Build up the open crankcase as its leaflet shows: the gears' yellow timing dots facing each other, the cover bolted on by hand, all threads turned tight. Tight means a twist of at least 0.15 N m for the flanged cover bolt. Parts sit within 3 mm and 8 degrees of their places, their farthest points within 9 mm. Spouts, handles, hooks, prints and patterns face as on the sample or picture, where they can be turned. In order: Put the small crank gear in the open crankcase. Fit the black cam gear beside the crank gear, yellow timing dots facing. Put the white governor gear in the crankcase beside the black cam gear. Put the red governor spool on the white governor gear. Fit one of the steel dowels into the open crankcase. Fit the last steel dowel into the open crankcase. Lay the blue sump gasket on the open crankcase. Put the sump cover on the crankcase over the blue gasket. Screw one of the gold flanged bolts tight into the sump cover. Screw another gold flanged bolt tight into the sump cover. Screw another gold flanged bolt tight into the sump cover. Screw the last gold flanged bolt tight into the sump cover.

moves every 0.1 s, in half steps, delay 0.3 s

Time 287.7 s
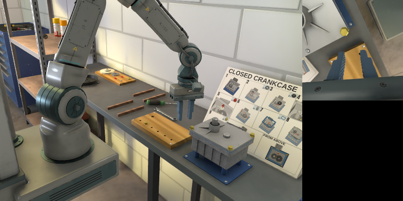C524 R532612460500600500409500458027e465495454

R450528562501426502500
R452528561500426500500
R452530561500424500500
R452530561500424500500
R453532560500424500500
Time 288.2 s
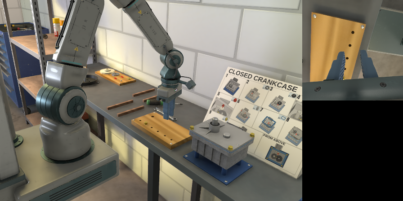C524 R518619477500600500458500409027e463496456

R453532560501424502500
R455534558501426502500
R459534554500432500500
R463532546500440500500
R474526532500456500500
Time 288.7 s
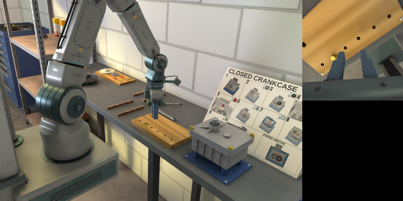C524 R506628493500600500526500404027e464499462

R486520517501472502500
R495510507501486502500
hold
hold
hold
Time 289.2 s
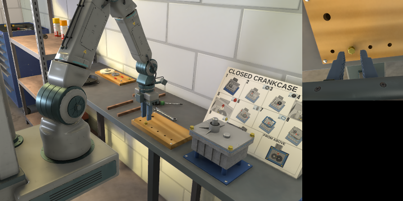C524 R498635502500600500564500423027e467502467

R499504498500504500500
R499510498500508500500
R499516498500512500500
R502520499500512500500
R502522499500508500500
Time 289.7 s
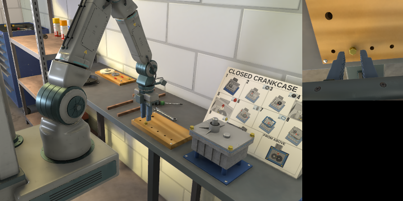C524 R498636502500600500562500422027e467502468

R500520500
R500512500
hold
hold
R500500500500500500481
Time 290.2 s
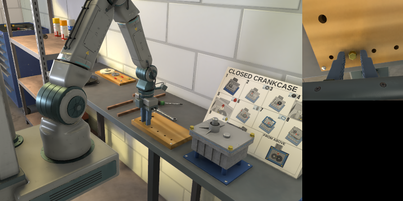C524 R498641502500600500557500418027e469505471

hold
hold
hold
hold
R500500500500500500496
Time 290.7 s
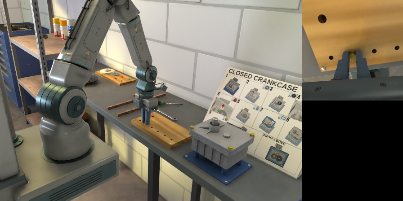C524 R498641502500600500557500418012e469505471

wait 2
R500488500
R502474499500498500500
R506460495500490500500
R514454491500476500500
R533454483500456500500e499480462
R549458475500438500500e512484459
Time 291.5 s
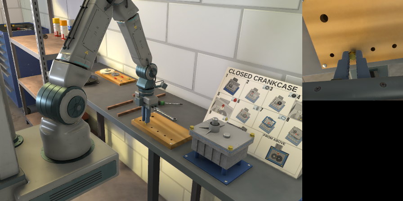C524 R498637502500600500559500419012e468504469

R560462469500428500500
R564462468500426500500
R564464465500424500500
R566466466500424500500
R566468466500424500500
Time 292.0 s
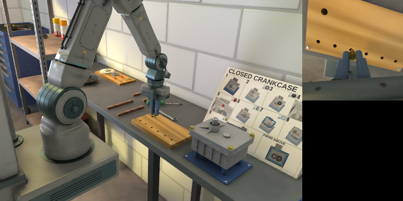C524 R512625495500600500593500463012e471498456

R566468466500424500500
R566468466500422500500
R567470465500422500500
R567472465500424500500
R567472465500424500500
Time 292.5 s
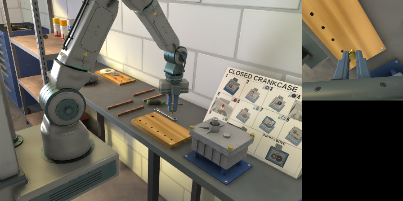C524 R529616486500600500595500531012e478498446

R567472465500424500500
R569474464502424499500
R569476464502424499500
R567478465500424500500
R564482468500430500500
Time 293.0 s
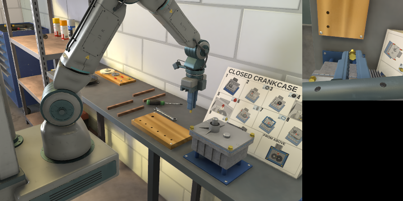C524 R547609476500600500553500585012e486500437

R557488471500438500500
R541496477500454497500
R524502488502472499500
R510504497500486500500
hold
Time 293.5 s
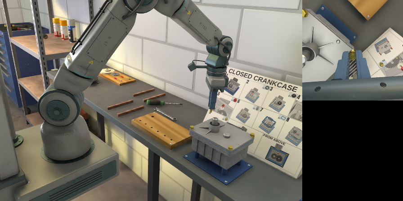C524 R563605468500600500497500600012e494505430

hold
hold
R500510500
R500522500
R500526500
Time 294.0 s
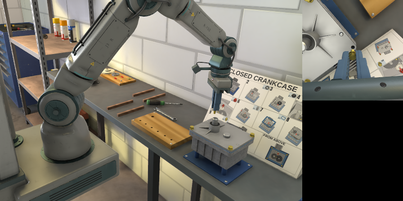C524 R564605468500600500491500600012e496506429

R500522500
R500520500
R500518500
R498516501
R498514501
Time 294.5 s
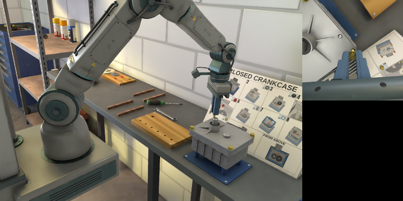C524 R564611468500600500491500600012e498508430

R500508500
R499504498500500500500
hold
hold
R499502498500544500500
R499502498500590500500
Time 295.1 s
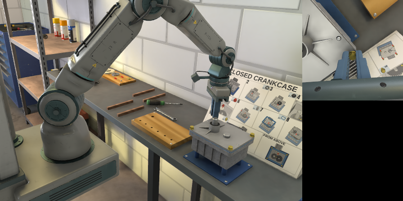C524 R564614468501600500491500600012e499508430

R499502498500610500500
R499502498500612500500
R499502498500612500500
R499502498500612500500
R499502498500614500500
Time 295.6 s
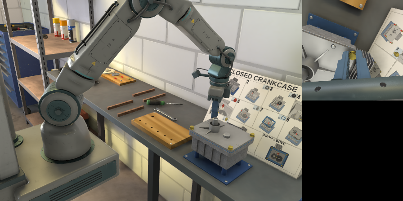C524 R564614468501600500558500581012e497507435

R499502498500614500500e487498537
R500502500500612500500
R500502500500612500500
R500502500500612500500
R500502500500612500500
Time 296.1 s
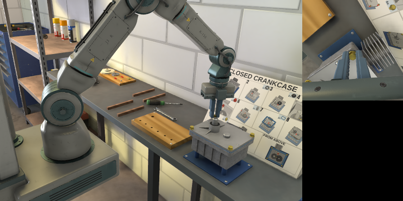C524 R564614468500600500600500494012e494507444

R500502500502612499500
R500502500502612499500
R502500499500612500500
R502500499500612500500
R502500499502612499500
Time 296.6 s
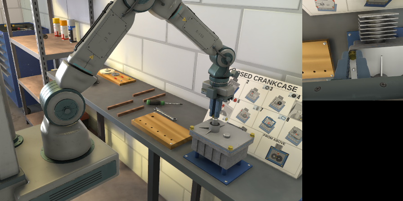C524 R564614468500600500547500412012e491508452

R502500499500612500500
R502500499500610500500
R502500499500610500500
R500500497500612500500e488514539
R500500497500612500500
